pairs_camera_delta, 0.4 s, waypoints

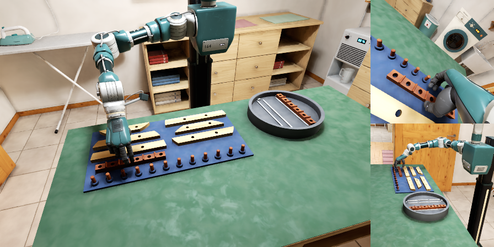R -196 109 743, 4 80 60, 24 58 -78, 34, tips 15 22 124, 23 71 125, 6 71 125, -10 40 66, -22 39 60. Base. Camera 586, -4 -79 -61

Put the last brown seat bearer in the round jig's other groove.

position x=+2 y=+19 z=+15 rotation rx=+0.6 ry=+0.0 rz=+0.0 grip=+1 thumb thumb_x=+0 thumb_y=+0 thumb_z=+0 index index_x=+0 index_y=-1 index_z=+0 middle middle_x=+0 middle_y=+0 middle_z=+0 ring ring_x=+0 ring_y=+0 ring_z=+0 little little_x=+0 little_y=+1 little_z=+0
